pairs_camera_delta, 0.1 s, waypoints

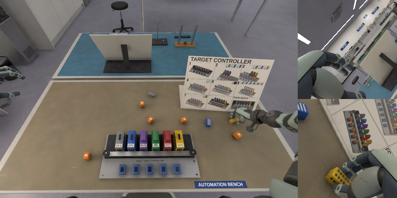R 472 114 733, 1 60 80, -27 -77 57, 17, tips 12 24 105, 20 53 106, 5 53 105, -8 34 55. L -419 -45 425, 22 -2 97, -27 96 8, 41, tips 12 -12 104, 20 -66 105, 5 -66 105, -8 -34 55. Base. Head 0 53. Camera 1493, 0 -61 -80

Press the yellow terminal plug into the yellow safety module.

R: position x=-9 y=-10 z=-18 grip=-16 thumb thumb_x=+2 thumb_y=+18 thumb_z=-6 index index_x=-1 index_y=-7 index_z=-3 middle middle_x=+0 middle_y=-8 middle_z=-3 ring ring_x=+0 ring_y=+0 ring_z=-3 | L: position x=+0 y=+0 z=+0 rotation rx=-0.1 ry=+0.1 rz=+0.1 grip=+1 thumb thumb_x=+0 thumb_y=+0 thumb_z=+0 index index_x=+0 index_y=+0 index_z=+0 ring ring_x=+0 ring_y=+0 ring_z=+0 | base forward=+0 left=+0 turn_left=+0.0
